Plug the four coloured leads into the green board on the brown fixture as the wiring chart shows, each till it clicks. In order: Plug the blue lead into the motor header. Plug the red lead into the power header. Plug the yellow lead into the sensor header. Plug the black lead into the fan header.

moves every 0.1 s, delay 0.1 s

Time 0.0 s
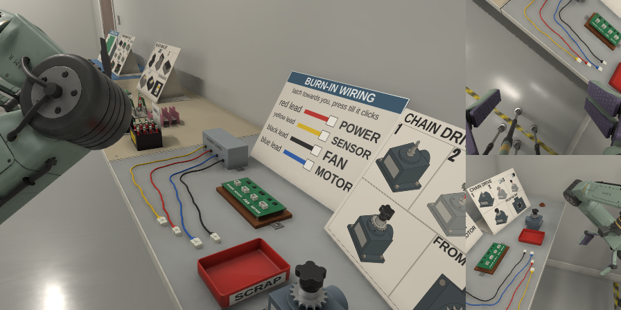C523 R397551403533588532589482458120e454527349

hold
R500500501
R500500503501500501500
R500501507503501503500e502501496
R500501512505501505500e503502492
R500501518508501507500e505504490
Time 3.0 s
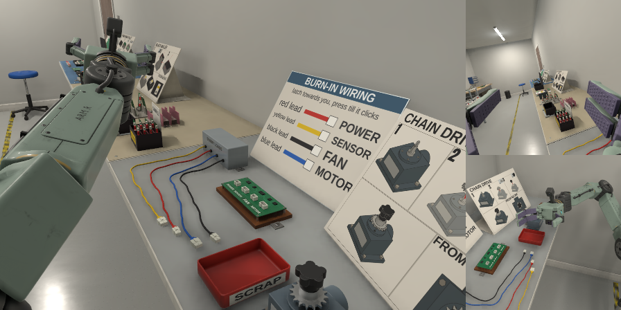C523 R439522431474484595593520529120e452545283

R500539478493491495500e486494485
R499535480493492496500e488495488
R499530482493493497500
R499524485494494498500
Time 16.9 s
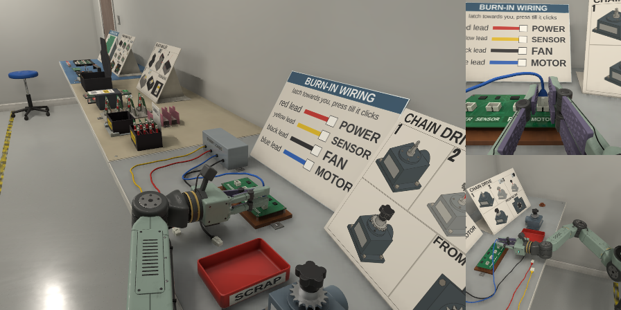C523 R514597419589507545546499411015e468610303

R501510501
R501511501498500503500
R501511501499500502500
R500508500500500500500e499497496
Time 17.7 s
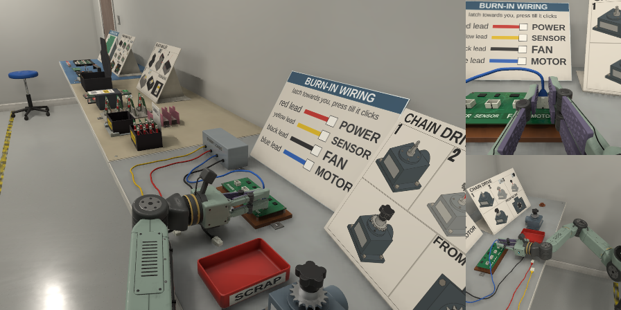C523 R514598419589506545546499411015e468608302

hold
hold
R500499500
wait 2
R500499500500500499512
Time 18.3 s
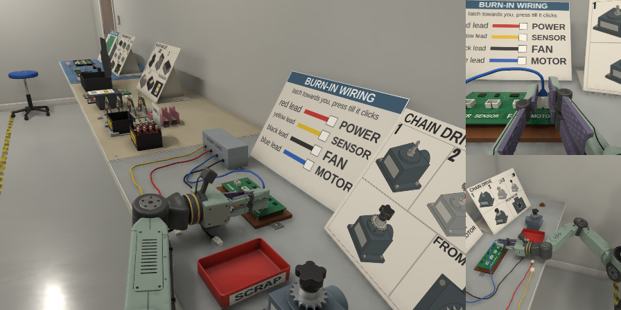C523 R514598419589507545546499411015e468607302

hold
hold
hold
hold
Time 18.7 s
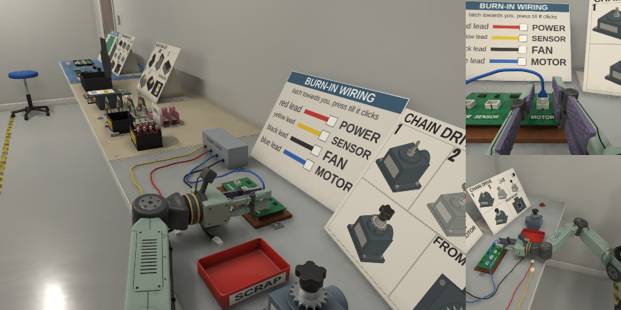C523 R514598419589507545546499411027e468606302

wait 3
R495498498500500500495
R488496494
R474493488497498501500
R463491483492495501500e490480477
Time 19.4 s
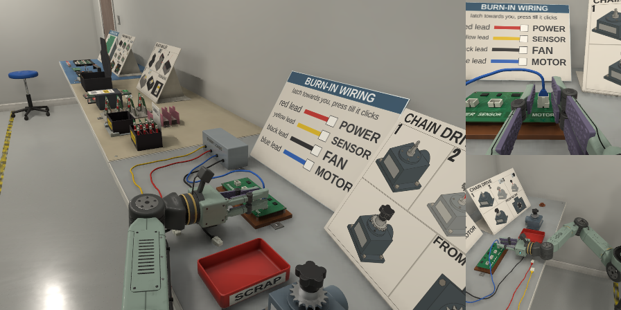C523 R512597418589507546546499411023e467606301

R459489482482489502500
R460490483473483503500
R462493486468480504500
R463493487466478504500
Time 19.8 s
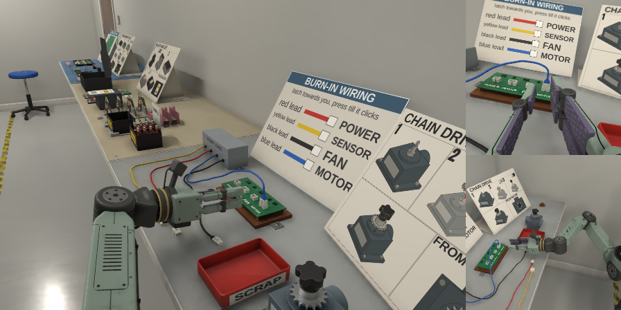C523 R497593411582520554558481421022e460595289

R464493490466478504500e481471488
R465494491467478504500e493484501
R466497493466478505500e506492516
R467497493464477505500e511489528
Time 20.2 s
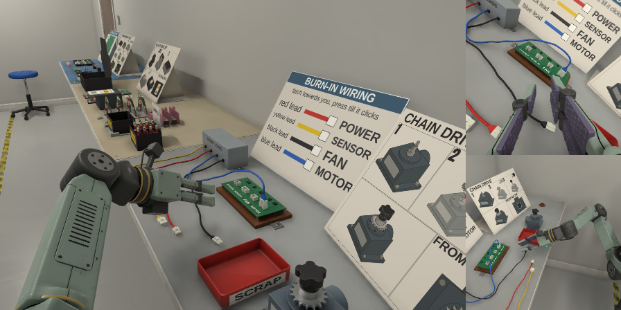C523 R482591406562551559578455456022e452582283

R470498495465477505500e517492539
R472499496465477504500e512484543
R476501498466479504500e506477543
R480502499469481503500
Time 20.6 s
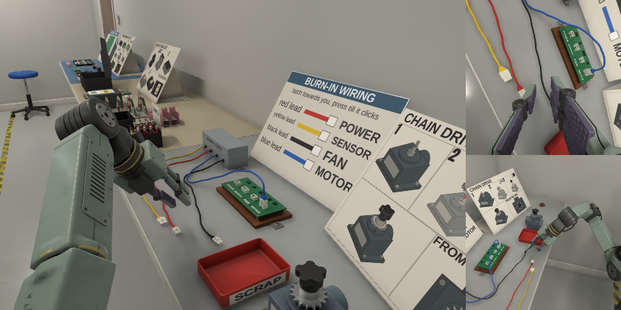C523 R469590404542580543587451507022e457578296

R485503499476486503500
R489504499483490502500
R494504500491494501500
R497504500
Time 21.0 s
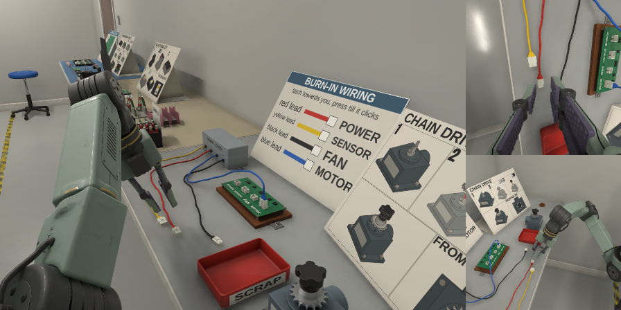C523 R463591403531593519584463541022e457569309

hold
hold
hold
R504503503497500503500
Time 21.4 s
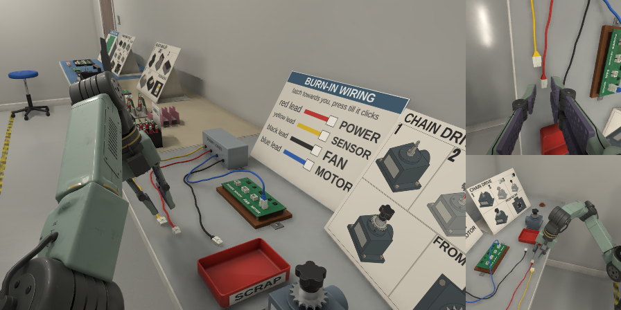C523 R462592403530594518583465544022e457569310

R507507507493500507500
R509511510488500512500
R509514510485501516500
R508519508485501515500
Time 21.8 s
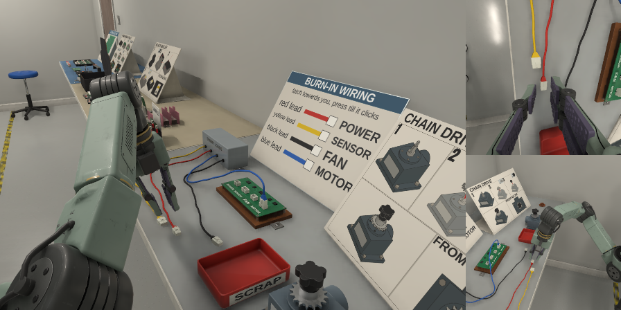C523 R464595406521597509585477547022e459569317

R507524506488500512500
R504523503494500506500
R502521502
R501514500
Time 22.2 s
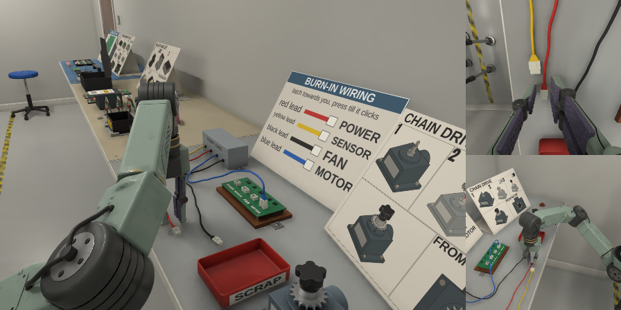C523 R467604408504600492588500548022e461572328

R500506500
R500502500
R500501500500500500477
hold
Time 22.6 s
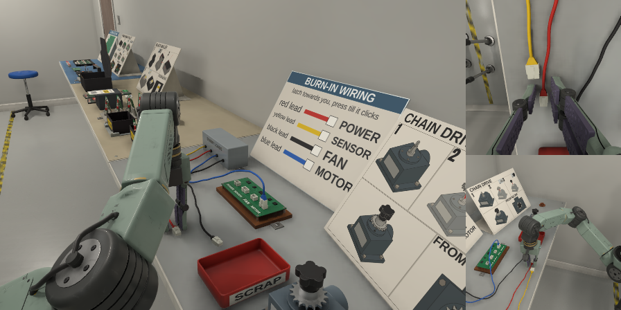C523 R467607408504600492588500548022e462574327

R500500500
hold
hold
hold
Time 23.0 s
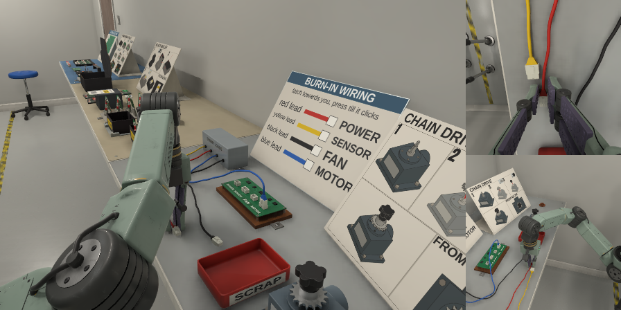C523 R467607408504600492588500548013e462574327

hold
hold
hold
hold
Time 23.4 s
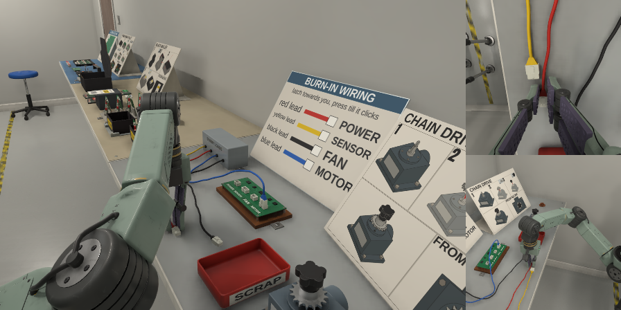C523 R467607408504600492588500548011e462574327

R500495500
R501487502501501500500
R505475508507505498500
R510468514514510496500
R514469518522516493500
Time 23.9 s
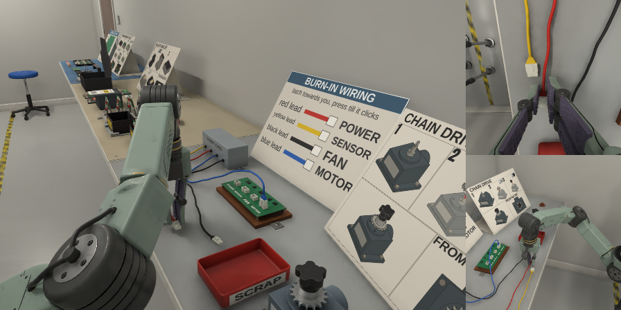C523 R468602410505600496589498545011e461572328

R516475520528520491500e499502473
R517480521531523490500e507518472
R518483521533523490500e513530477
R519487523533523490500e513532481
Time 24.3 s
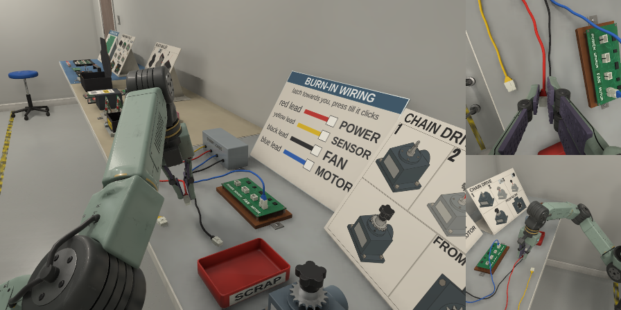C523 R474591417519594527596476516011e461573319

R519490523532523490500e508525483
R519493524532524490500e505519485
R519496524533523490500
R518499523532523490500
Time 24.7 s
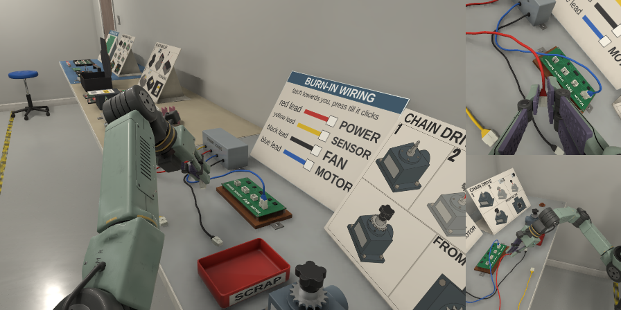C523 R482587427546571554589466470011e465583313

R518502522532523490500
R516504522531523490500
R517507521531523490500e509515529
R516509521528520491500e508515536
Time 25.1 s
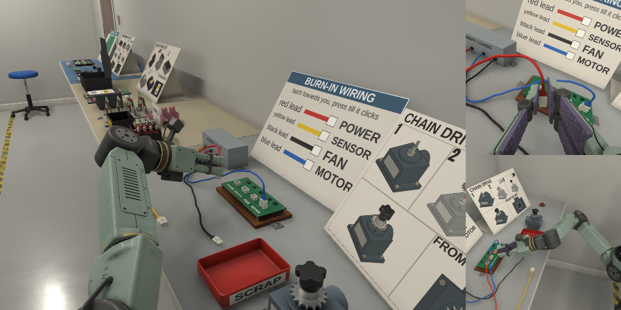C523 R490587436572536559568477430011e467588315

R516511520524517492500
R516512517515511495500
R515511514507506497500
R511507508
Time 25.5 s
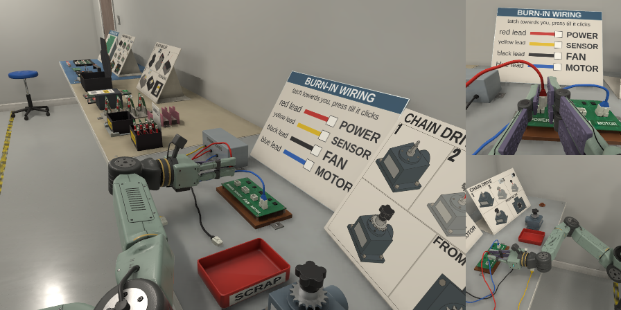C523 R497591444587510547548498412011e470595329

R505504504
R502502501
hold
hold
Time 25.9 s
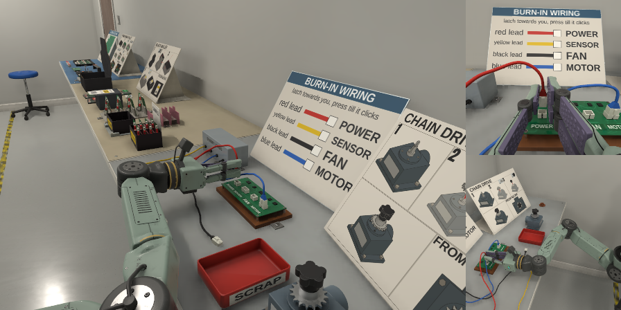C523 R500593446588508546546498411011e470597331

hold
R499501500501500500500e500498498
R499503500e499494498
R500505501501499499500e498491497
R500506501e498491498
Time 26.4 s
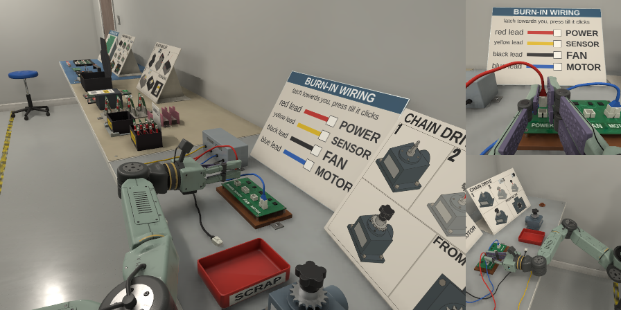C523 R500593446588508546546499411011e470596331

R500506500e498493499
R500505500e499497500
R500505500499500501500e500501500
R500505500
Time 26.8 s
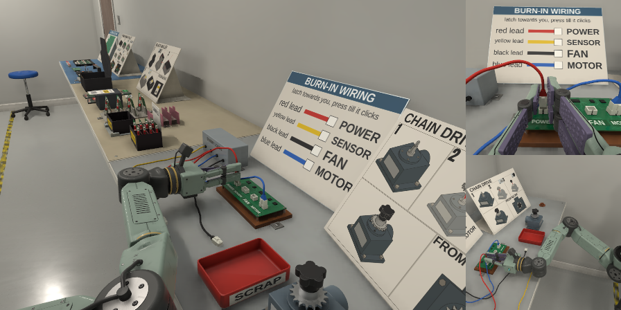C523 R500595446588506547547499412011e469593330

R500505500
R500506500500500501500
R501508501499500502500
R501509501498500503500
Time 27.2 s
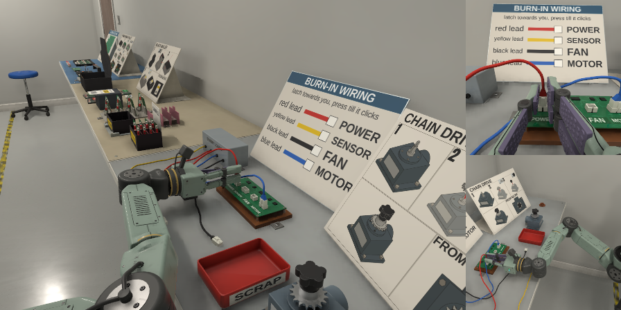C523 R500597446588507547547499412011e470594330

R501510501
R501511501498500503500
R501512501499500503500
R500510501500500501500
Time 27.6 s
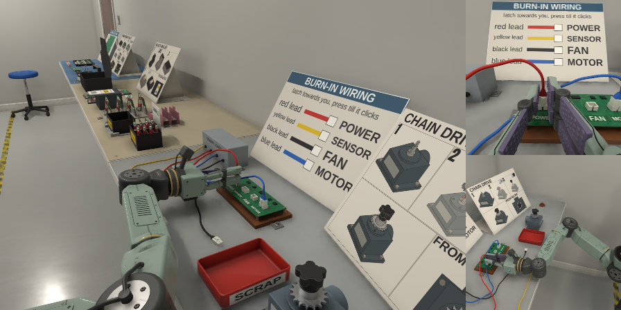C523 R500598446588509547547499412011e470594331

R499507500500500499500
R500504500500500500500
R500502500500500501500
R500500501
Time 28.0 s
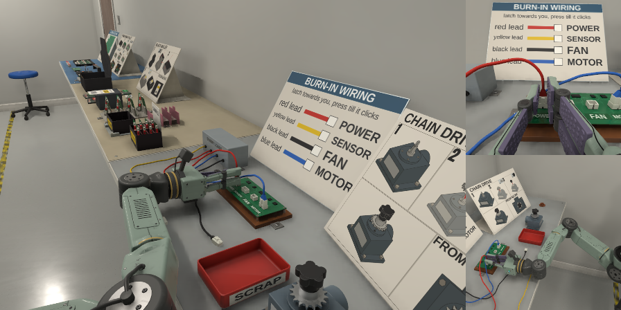C523 R500598446588506547547499412011e470595331

R500499501500500500500
hold
hold
hold
R500499500500500499512
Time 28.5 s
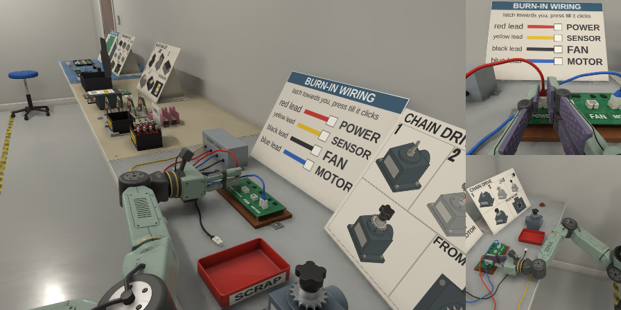C523 R500598446588507546547499411011e470595331

hold
hold
hold
hold
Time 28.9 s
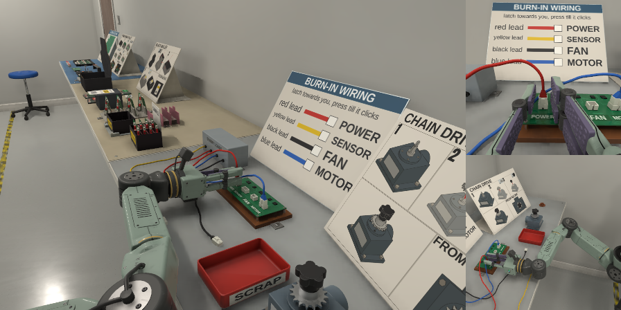C523 R500598446588507546547499412023e470595331

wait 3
R495499498500500500503
R489497494500499500500
R477493486498498500500e498491489
R469491478495497501500e496484481
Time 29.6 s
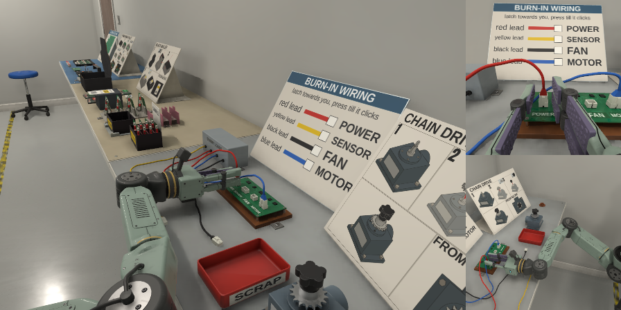C523 R498597445588506547547499412026e470594330

R465490475487491501500e492477469
R467491475478486502500
R470492475473483502500
R471493477471481502500e489490462
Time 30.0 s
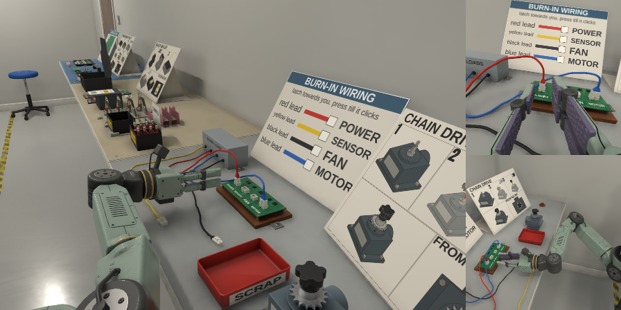C523 R485594436582517555557485419026e467586318

R473495478470480502500e490495468
R473495479470480503500e494499478
R473494478469480502500e496497488
R474496480470479503500e497495496
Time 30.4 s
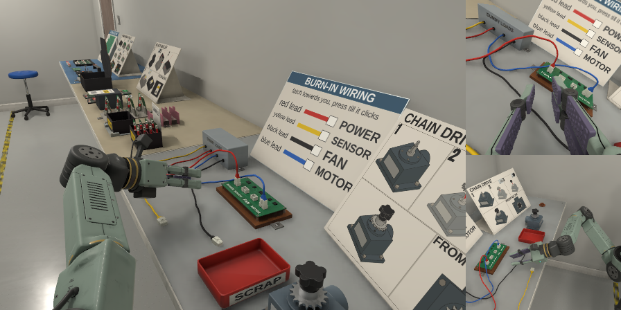C523 R473592427565543562576459449026e462582305

R476498481470479503500e495488502
R476498482469479503500e500491514
R478499484468479502500e504493526
R480500486469479502500e502489530
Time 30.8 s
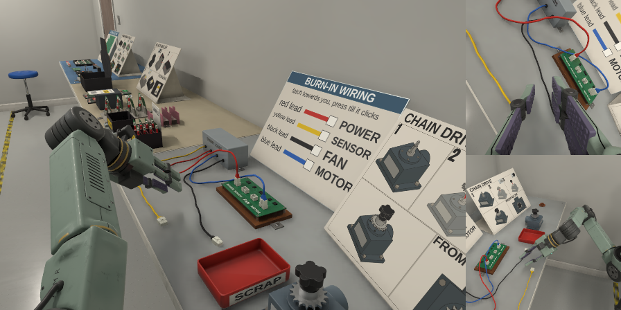C523 R462590419546571554586449493026e461579306

R483501488470480502500e498484529
R486501490473483502500
R489503493479487502500
R491504494485491501500
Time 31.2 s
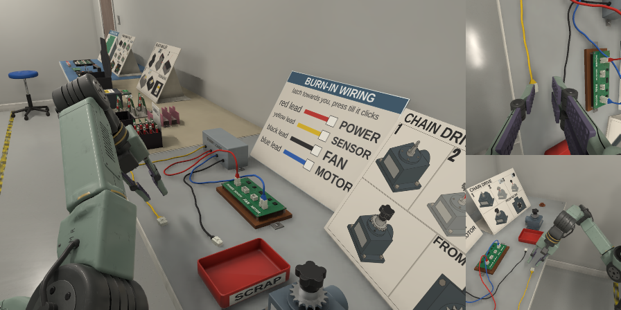C523 R455591413532590531583458537026e461574317

R495505496492495501500
R498504498497498500500
R500502500499499500500
hold
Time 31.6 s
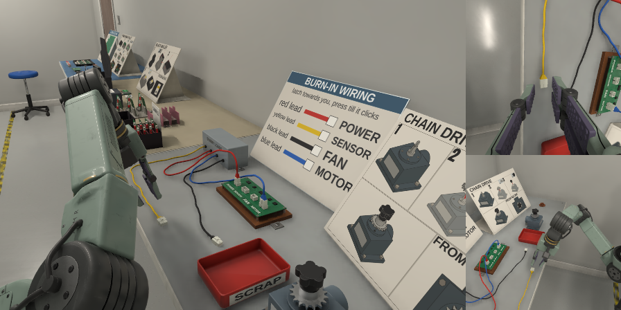C523 R453592412528594521580465549026e461572321

R500500500
hold
R500501501
R503503504497501503500
R506507508493501506500
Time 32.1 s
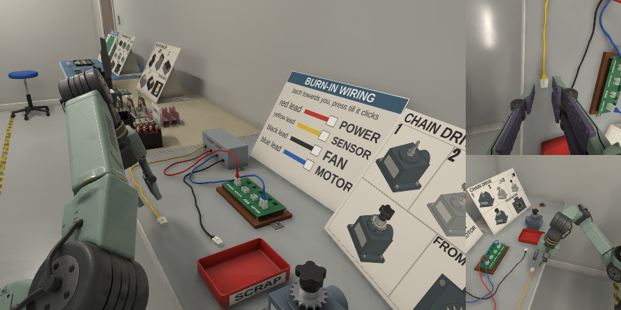C523 R453593412528594520580465550026e461572321

R508511510487500511500
R508514510484500514500
R507519509484501514500
R506523507487501510500
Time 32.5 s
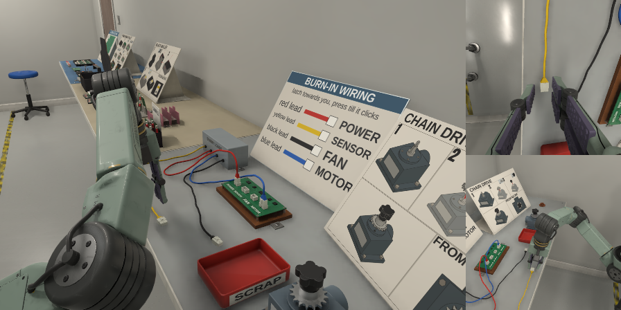C523 R456597415514599505583486553026e461572331

R504524504493500506500
R502521502
R500513500
R500506500
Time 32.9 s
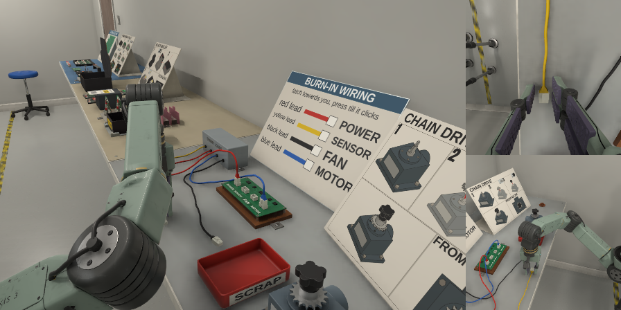C523 R458606417504600493584501554026e463577338

R500502500
R500501500500500500473
hold
hold
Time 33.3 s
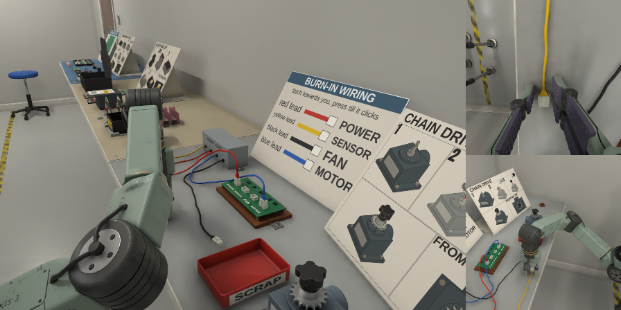C523 R457607417504600493584500554026e463577337

hold
hold
hold
hold
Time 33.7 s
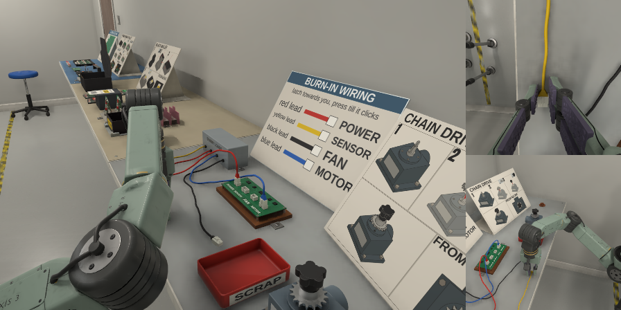C523 R457608417504600493584500554016e463577337

hold
hold
hold
R501495500
R502487501501501499500
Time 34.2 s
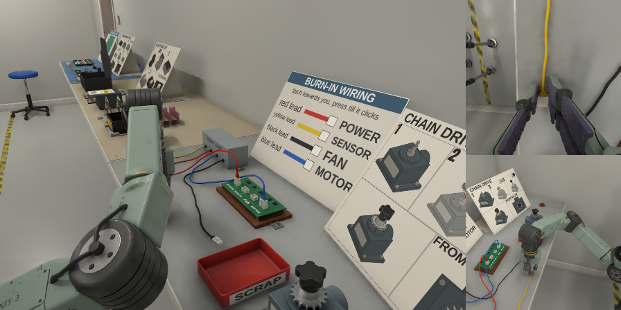C523 R457608417504600493584500554015e463577337

R508475505507505498500
R515468508514511496500
R521468509523517494500
R523475510529521492500
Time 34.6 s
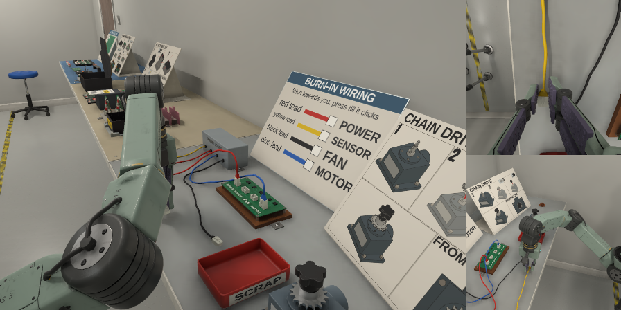C523 R461599419507600502588493547015e462574335

R526481510532523491500e504509458
R527484510532523491500e504513460
R528487511532524491500e503515462
R528490511532524492500e502516466
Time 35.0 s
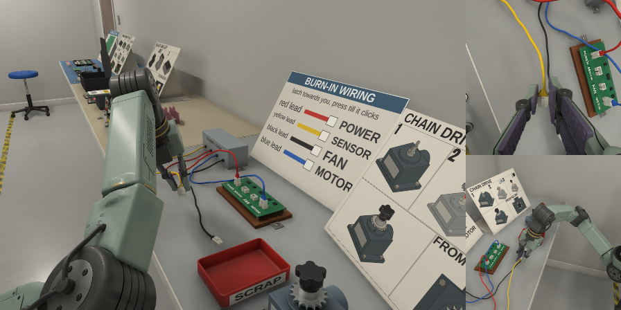C523 R471590423525589538595469509015e463576320

R529494511532523491500e502517471
R530496511533524491500e503518477
R529499511533524491500e504518486
R528501511533524491500e507521497
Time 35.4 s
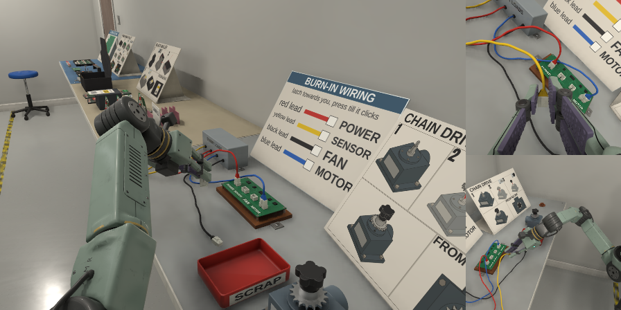C523 R483586428552562559586464462015e463582308

R526504510532524491500e510524508
R524507510532523491500
R524509511529521491500
R524511511524518493500
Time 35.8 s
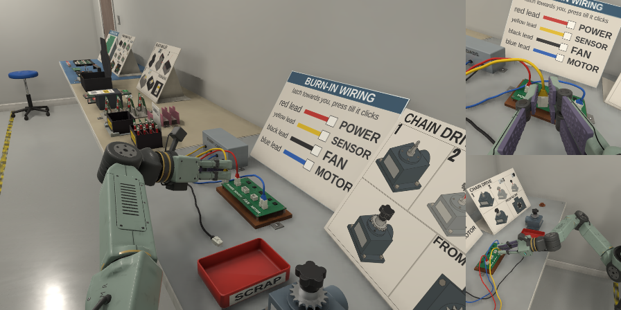C523 R494587432577526557563482424015e467591311

R522512511516512495500
R518511510507506498500
R512507507502503499500
R506504504
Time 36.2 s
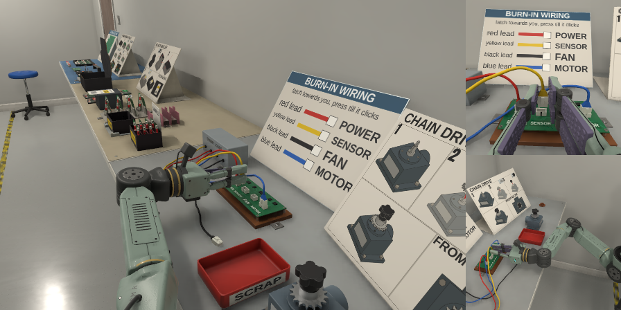C523 R503592436588508547547498412015e471600320

R501502501500500500500
R500501500
hold
hold
